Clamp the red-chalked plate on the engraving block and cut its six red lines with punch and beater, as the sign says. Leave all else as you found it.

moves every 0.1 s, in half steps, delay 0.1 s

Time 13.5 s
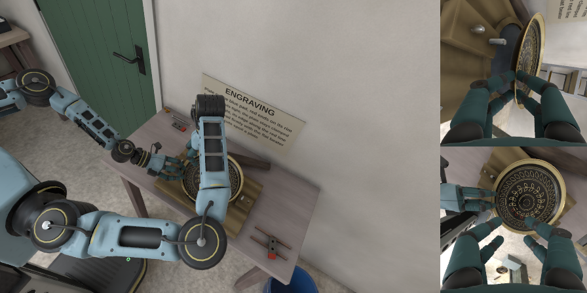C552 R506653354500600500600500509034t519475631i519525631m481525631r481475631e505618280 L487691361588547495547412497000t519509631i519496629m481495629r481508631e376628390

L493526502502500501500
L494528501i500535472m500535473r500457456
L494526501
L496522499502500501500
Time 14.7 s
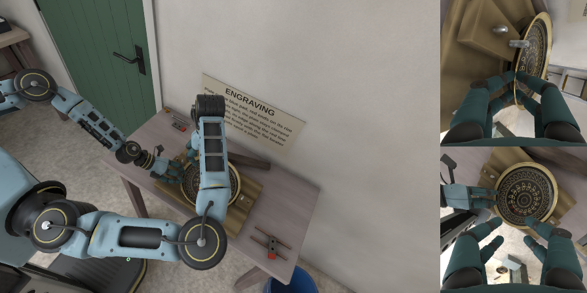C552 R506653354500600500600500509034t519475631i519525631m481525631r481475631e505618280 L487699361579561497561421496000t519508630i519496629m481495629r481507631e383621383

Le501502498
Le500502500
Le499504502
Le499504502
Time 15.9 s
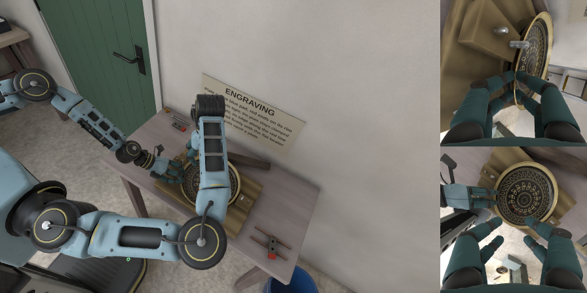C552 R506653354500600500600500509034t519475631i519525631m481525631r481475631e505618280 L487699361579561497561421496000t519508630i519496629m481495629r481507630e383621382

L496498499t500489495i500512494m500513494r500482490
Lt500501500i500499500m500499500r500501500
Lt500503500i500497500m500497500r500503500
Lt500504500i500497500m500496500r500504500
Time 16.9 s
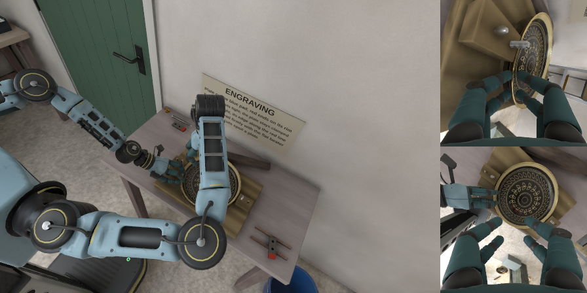C552 R506653354500600500600500509034t519475631i519525631m481525631r481475631e505618280 L486699361579561497561421496005t518512630i519491629m481489630r481512630e383621383

L487490500
L477478500t500506500i500493501m500494500r500507500e485484516
L466466501t500512501i500486502m500487501r500513501e469484532
L456454500497502497500t500512501i500486502m500487501e456486545
L448432501486506492500e433486561
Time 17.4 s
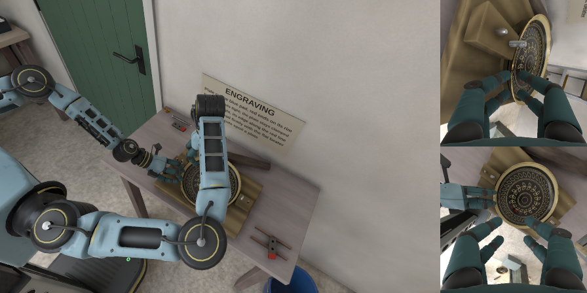C552 R506653354500600500600500509034t519475631i519525631m481525631r481475631e505618280 L484696361579561497561421496015t518517631i519486630m481485630r481516631e381619385

L437414505476510486500i500494500r500504500
L417408518465516480500i500497500
L393416534459518477500m500499500
L368442555458520479500m500499500
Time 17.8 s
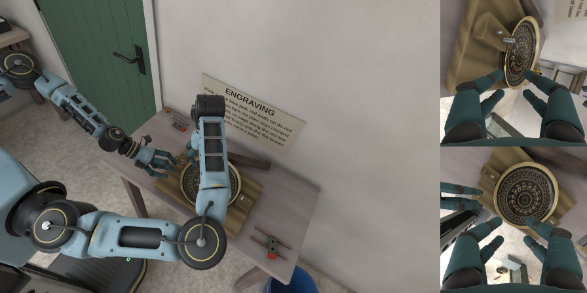C552 R506653354500600500600500509034t519475631i519525631m481525631r481475631e505618280 L474684362582555487556417502032t518525631i519476631m481476631r481524631e367617396

L350470572457520483500
L341490583460520489500
L337498587465518495500
L336500589470516502500
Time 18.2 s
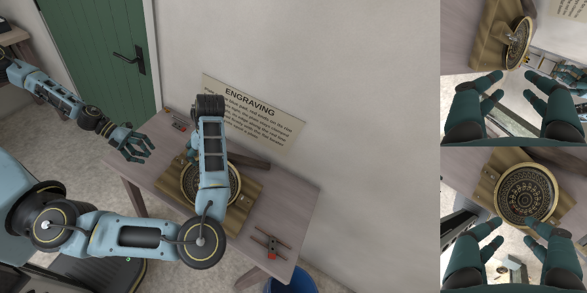C552 R505653354500600500600500509034t519475631i519525631m481525631r481475631e505618280 L451676372585541467548414517033t518525631i519476631m481475631r481525631e337622407

L336500589474512507500
L336502589477508515500
L337500587481506521500e391472466
L337500587487500528500e384486456
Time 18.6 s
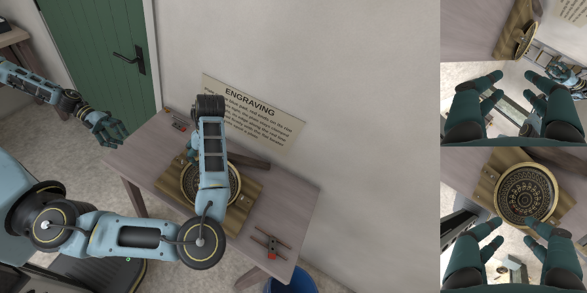C552 R505653354500600500600500509034t519475631i519525631m481525631r481475631e505618280 L424676387582537456551418527033t518525631i519475631m481475631r481525631e313617405

L337502587492496535500e383500447
L336502586496488543500e391508441
R497500497 L336502586498482547500e395520433
R490506497 L337502587500472554500e406526429
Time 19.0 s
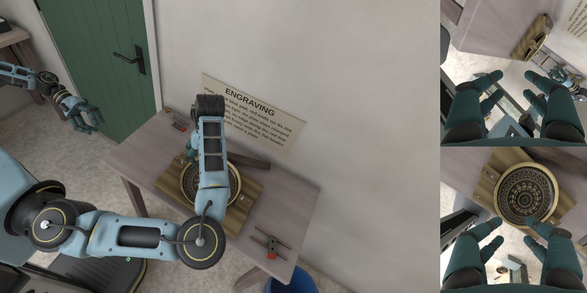C552 R505653354500600500600500509034t519475631i519525631m481525631r481475631e505618280 L398676401576547455563429533033t518525631i519475631m481475631r481525631e294616396

R478516495 L337502587502466561500e419534432
R461532494 L339502588503456567500e434536439
R448544491 L338500590502448571500e450526447
R438552491 L337502587502438574500
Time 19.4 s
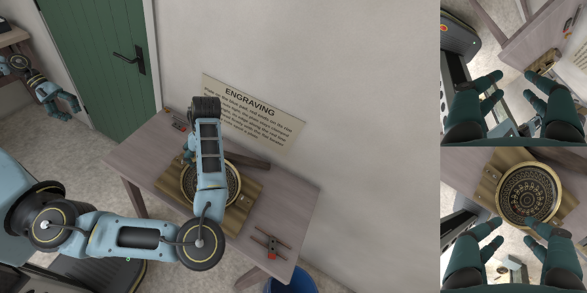C552 R502656354500600500600500509034t519475631i519525631m481525631r481475631e505619279 L371677415565569468575451545033t518525631i519475631m481475631r481525631e279622384

R435554489 L340500587504432575500
R435556489 L345500583504426575500
R435556489 L354498580503424572500
R434556490 L367498573503426567500
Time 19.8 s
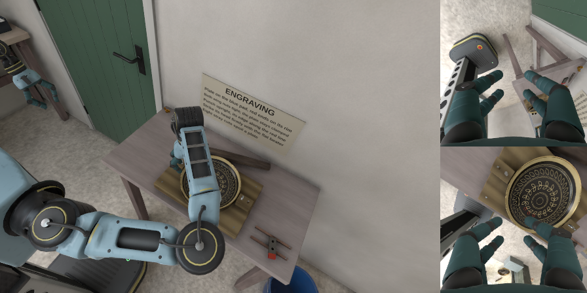C552 R492665352501600500600499509034t519475631i519525631m481525631r481475631e505621278 L344677429540591488567480571033t518525631i519475631m481475631r481525631e274624377

R436554490 L385498564505432558500
R446544490 L409500550504442547500
R458534492 L431500537504456537500
R474520494 L458498520502472522500
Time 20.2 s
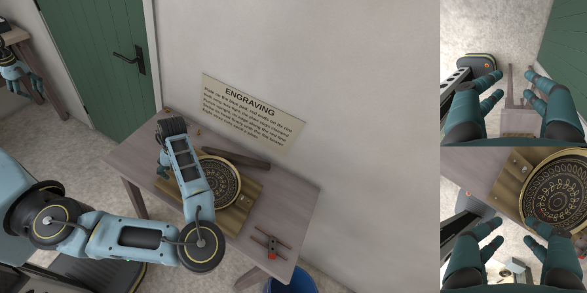C552 R482674351501600500600499509034t519475631i519525631m481525631r481475631e505622278 L324678440511599498538497592033t518525631i519475631m481475631r481525631e274623378

R488510496 L480498509503486513500
hold
hold
hold
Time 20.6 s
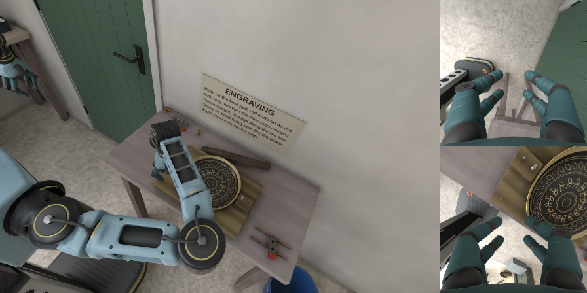C552 R478677350500600500600500509034t519475631i519525631m481525631r481475631e505623278 L318678443501600500527499596033t518525631i519475631m481475631r481525631e275623379

hold
hold
hold
R503500497
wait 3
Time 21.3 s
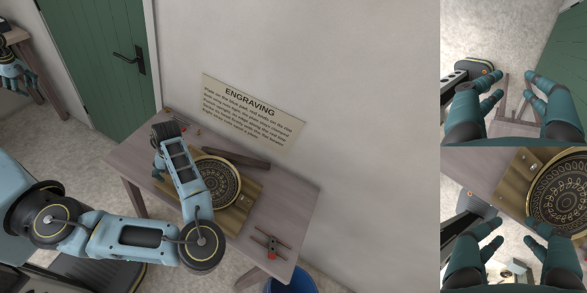C552 R479677350500600500600500509034t519475631i519525631m481525631r481475631e505623278 L318678443501600500527499596033t518525631i519475631m481475631r481525631e275623379

hold
B501498499
B503491495
R501500498 L501498498 B506482490
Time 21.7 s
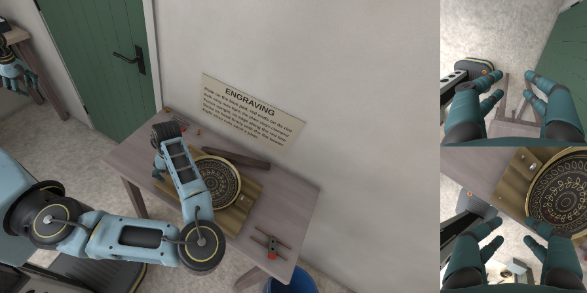C552 R479676350500600500600500509034t519475631i519525631m481525631r481475631e505623278 L319678444501600500527499596033t518525631i519475631m481475631r481525631e276623379

B510472486
B513463481
B516455477
B518448474
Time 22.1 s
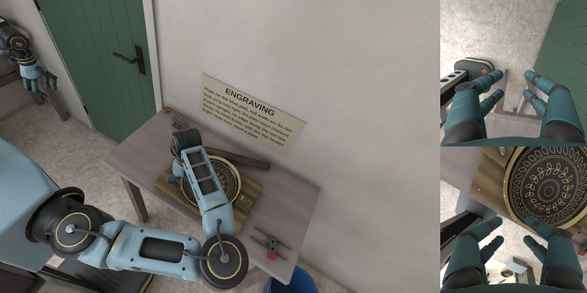C552 R496677343500600500600500504034t519475631i519525631m481525631r481475631e516623271 L341678445501600500532499595033t518525631i519475631m481475631r481525631e291622382

B519443471
B519440469
B520438468
B521437467
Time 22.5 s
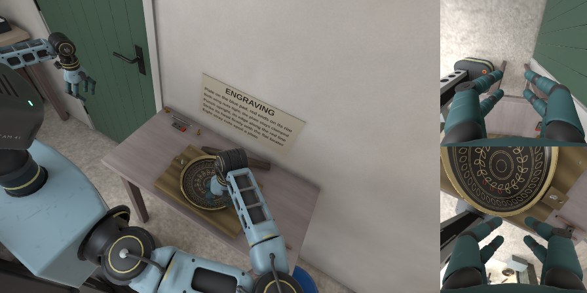C552 R527677328500600500600500495034t519475631i519525631m481525631r481475631e539623256 L381678444501600500540499591033t518525631i519475631m481475631r481525631e325622386

B521438468
B520440469
B519444471
B517449474
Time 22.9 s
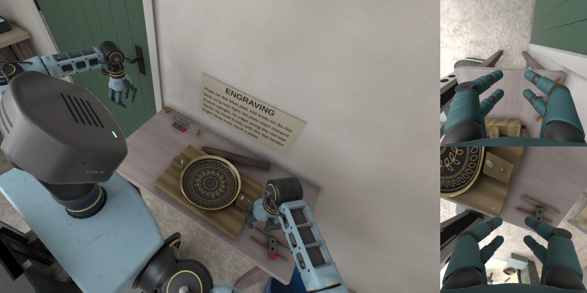C552 R558677310500600500599500485034t519475631i519525631m481525631r481475631e563623236 L424678438501600500549500587033t518525631i519475631m481475631r481525631e362623387

B515456477
B512464481
B510473486
B507482491
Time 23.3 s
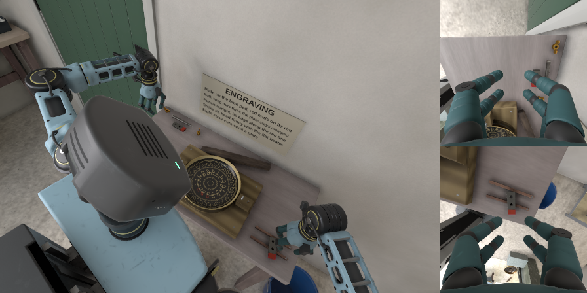C552 R577677295500600500598500478034t519475631i519525631m481525631r481475631e579623220 L453677432501600500555499584033t518525631i519475631m481475631r481525631e389623385

B503491495
hold
hold
hold
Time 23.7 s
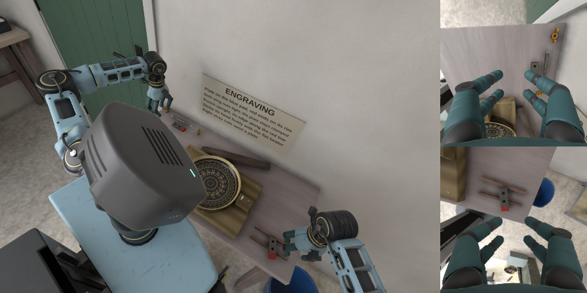C552 R580677292500600500597500477034t519475631i519525631m481525631r481475631e583623215 L458678431501600500556499583033t518525631i519475631m481475631r481525631e396623384

hold
hold
hold
hold
